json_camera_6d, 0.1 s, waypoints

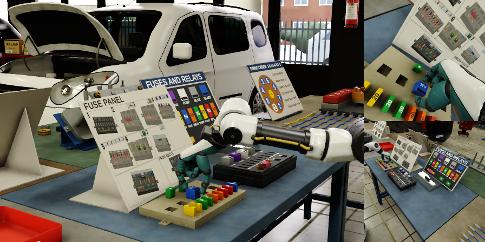R 30 169 1273, -1 98 19, -83 -12 54, 23, tips 15 20 125, 15 74 125, 6 43 74, -10 40 66, -21 39 59. Base. Camera 457, 1 -98 -19
{"arm": {"position": [0.030, 0.169, 1.273], "rotation": [-0.553, 0.153, -0.819, -0.833, -0.116, 0.541], "gripper": 0.023, "thumb": [0.015, 0.020, 0.125], "index": [0.015, 0.074, 0.125], "middle": [0.006, 0.043, 0.074], "ring": [-0.010, 0.040, 0.066], "little": [-0.021, 0.039, 0.059]}, "base": [0.000, 0.000, 0.000]}

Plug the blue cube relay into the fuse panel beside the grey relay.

{"arm": {"position": [0.030, 0.177, 1.275], "rotation": [-0.552, 0.156, -0.819, -0.834, -0.111, 0.541], "gripper": 0.013, "thumb": [0.015, 0.028, 0.125], "index": [0.015, 0.066, 0.125], "middle": [0.006, 0.044, 0.074], "ring": [-0.010, 0.040, 0.065], "little": [-0.021, 0.039, 0.059]}, "base": [0.000, 0.000, -0.001]}
